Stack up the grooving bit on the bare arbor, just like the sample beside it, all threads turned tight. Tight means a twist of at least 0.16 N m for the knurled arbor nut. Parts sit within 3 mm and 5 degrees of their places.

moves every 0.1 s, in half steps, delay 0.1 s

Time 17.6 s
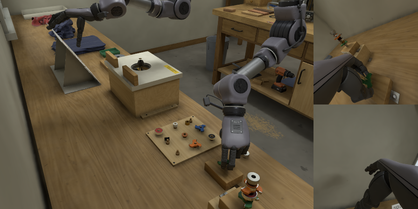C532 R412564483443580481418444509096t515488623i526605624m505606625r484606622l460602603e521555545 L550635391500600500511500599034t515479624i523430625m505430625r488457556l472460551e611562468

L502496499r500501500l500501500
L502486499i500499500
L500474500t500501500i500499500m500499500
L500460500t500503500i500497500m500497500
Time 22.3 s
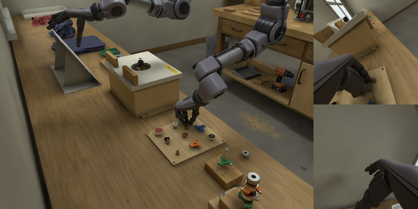C532 R412564483443580481418444509096t515488623i526605624m505606625r484606622l460602603e521555545 L528645456500600500577500437006t515466624i521448626m505444625r489459566l473463560e601563483

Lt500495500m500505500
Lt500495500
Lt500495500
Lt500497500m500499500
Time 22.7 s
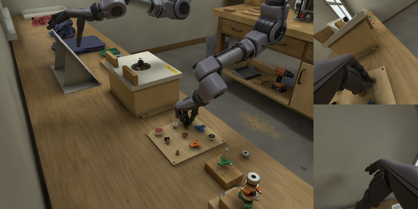C532 R412564483443580481418444509096t515488623i526605624m505606625r484606622l460602603e521555545 L528645456500600500577500437000t515461625i521449626m505449625r489459566l473463560e601563483

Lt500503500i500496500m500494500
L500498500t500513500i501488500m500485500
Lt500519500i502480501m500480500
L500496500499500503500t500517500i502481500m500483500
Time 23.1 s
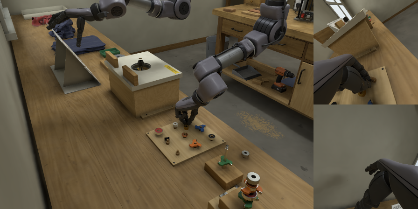C532 R412564483443580481418444509096t515488623i526605624m505606625r484606622l460602603e521555545 L528645456500600500577500437011t515466625i521442626m505440625r489459566l473463560e601563483

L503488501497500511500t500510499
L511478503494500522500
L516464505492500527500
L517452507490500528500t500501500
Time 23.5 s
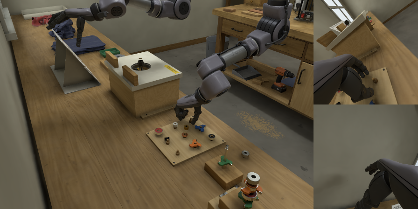C532 R412564483443580481418444509096t515488623i526605624m505606625r484606622l460602603e520555545 L528641456489599497577507436038t515479624i523426626m505426625r489459566l473463560e610563486

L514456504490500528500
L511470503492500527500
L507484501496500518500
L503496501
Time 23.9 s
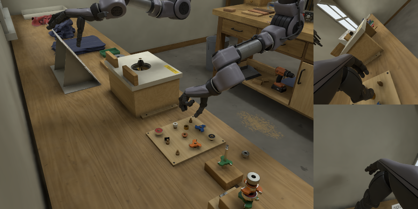C532 R412564483444580481418444509096t515488623i526605624m505606625r484606622l460602603e520555545 L531633457470595490575517436039t515480624i523426626m505426625r489459566l473463560e621560488

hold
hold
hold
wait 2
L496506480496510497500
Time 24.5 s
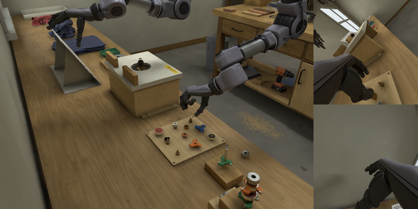C532 R412564483443580481418444509096t515488623i526605624m505606625r484606622l460602603e521555545 L531633457469594490574518436039t515480624i523426626m505426625r489459566l473463560e621560488

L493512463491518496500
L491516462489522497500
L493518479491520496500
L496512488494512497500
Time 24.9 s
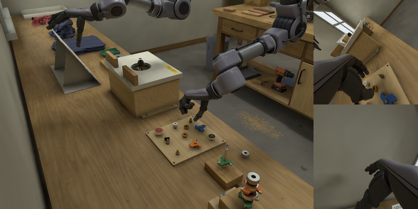C532 R412564483443580481418444509096t515488623i526605624m505606625r484606622l460602603e521555545 L529636451469595489566512426039t515480624i523426626m505426625r489459566l473463560e616562481

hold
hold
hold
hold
